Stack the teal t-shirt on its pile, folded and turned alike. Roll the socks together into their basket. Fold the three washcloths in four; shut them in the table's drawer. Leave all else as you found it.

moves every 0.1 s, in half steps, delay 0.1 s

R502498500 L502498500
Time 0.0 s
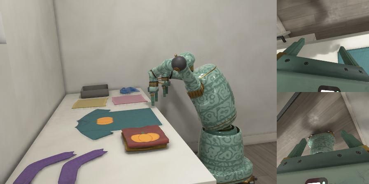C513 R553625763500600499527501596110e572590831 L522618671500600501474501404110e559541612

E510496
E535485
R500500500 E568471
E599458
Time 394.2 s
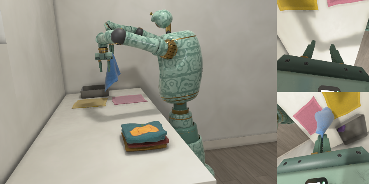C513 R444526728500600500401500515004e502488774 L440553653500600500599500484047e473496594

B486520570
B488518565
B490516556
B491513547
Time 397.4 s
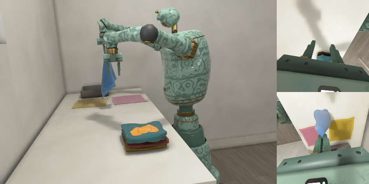C513 R441526675500600500401500485004e482488732 L460553602500600500599500514047e513496553

hold
hold
hold
hold
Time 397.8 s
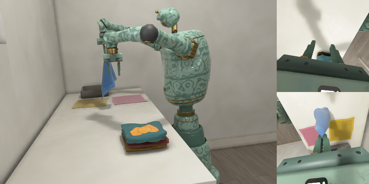C513 R441526675500600500401500485004e482488732 L460553602500600500599500514047e513496553

hold
hold
hold
hold
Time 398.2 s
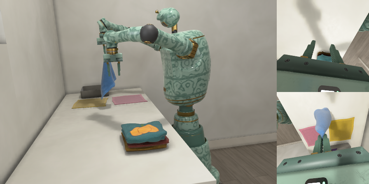C513 R441526675500600500401500485004e482488732 L460553602500600500599500514047e513496553

hold
hold
hold
hold
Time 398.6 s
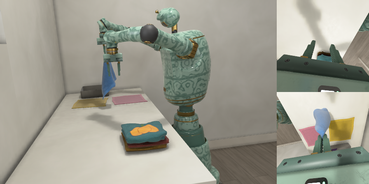C513 R441526675500600500401500485004e482488732 L460553602500600500599500514047e513496553

hold
hold
hold
hold
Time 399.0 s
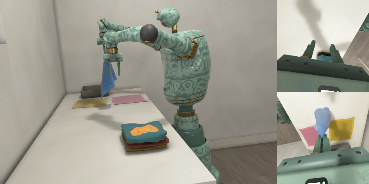C513 R441526675500600500401500485004e482488732 L460553602500600500599500514047e513496553

hold
hold
hold
hold
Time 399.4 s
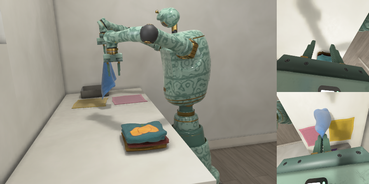C513 R441526675500600500401500485004e482488732 L460553602500600500599500514047e513496553

hold
hold
hold
hold
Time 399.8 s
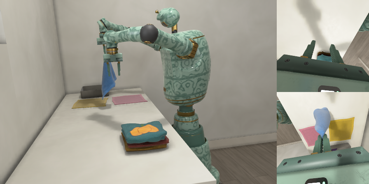C513 R441526675500600500401500485004e482488732 L460553602500600500599500514047e513496553

hold
hold
hold
hold
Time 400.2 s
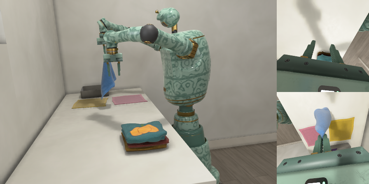C513 R441526675500600500401500485004e482488732 L460553602500600500599500514047e513496553

hold
hold
hold
hold
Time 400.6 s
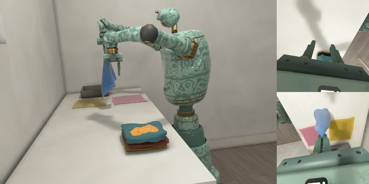C513 R441526675500600500401500485004e482488732 L460553602500600500599500514047e513496553

hold
hold
hold
hold
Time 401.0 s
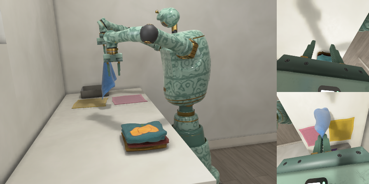C513 R441526675500600500401500485004e482488732 L460553602500600500599500514047e513496553

hold
hold
hold
hold
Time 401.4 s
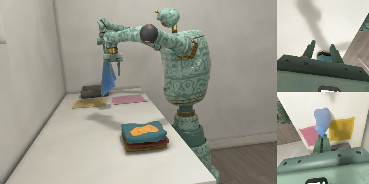C513 R441526675500600500401500485004e482488732 L460553602500600500599500514047e513496553

hold
hold
hold
hold
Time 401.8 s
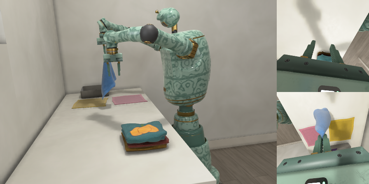C513 R441526675500600500401500485004e482488732 L460553602500600500599500514047e513496553

hold
hold
hold
hold
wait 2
